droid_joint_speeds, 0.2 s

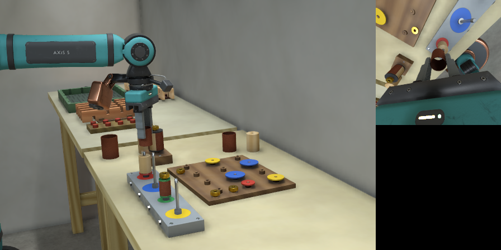R joints 0 -17 110 0 86 -149, 484 -2 152, 1 1 -100, -53 -85 -1, 34. Camera 338 -1430 517, 18 95 -24, 98 -19 -5

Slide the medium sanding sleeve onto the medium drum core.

[0.06, -0.02, 0.05, 0.00, -0.03, -0.06, 0.70]
